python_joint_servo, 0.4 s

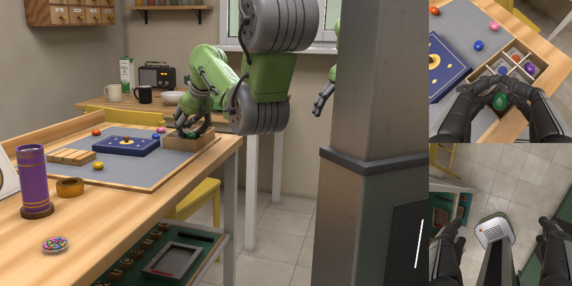R joints 16 -37 62 94 110 162 -153, 367 -272 105, 4 2 -100, -40 -91 -3, 126, tips 18 -74 147, 18 74 147, -18 74 147, -18 -74 147. L joints -5 -37 48 97 151 87 -109, 490 177 68, 57 1 -82, 3 -100 0, 0, tips 18 6 146, 18 -7 146, -18 -18 146, -18 19 147. Torso joints 763. Base. Camera -620 578 377, 88 -38 -29, -40 -92 0
right.servo_j([0.277, -0.645, 1.087, 1.643, 1.914, 2.820, -2.675])
right.gripper.move(0.126)
right.move_thumb(0.018, -0.074, 0.147)
right.move_index(0.018, 0.074, 0.147)
right.move_middle(-0.018, 0.074, 0.147)
right.move_ring(-0.018, -0.074, 0.147)
left.servo_j([-0.090, -0.653, 0.838, 1.693, 2.635, 1.510, -1.896])
left.gripper.move(0.000)
left.move_thumb(0.018, 0.006, 0.146)
left.move_index(0.018, -0.007, 0.146)
left.move_middle(-0.018, -0.018, 0.146)
left.move_ring(-0.018, 0.019, 0.147)
torso.move(0.763)
base.move(0.000, 0.000, 0.000)

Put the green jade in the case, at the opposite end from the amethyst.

left.servo_j([-0.090, -0.653, 0.839, 1.693, 2.635, 1.511, -1.896])
left.gripper.move(0.029)
left.move_thumb(0.018, 0.022, 0.146)
left.move_index(0.018, -0.022, 0.147)
left.move_middle(-0.018, -0.021, 0.146)
left.move_ring(-0.018, 0.021, 0.147)
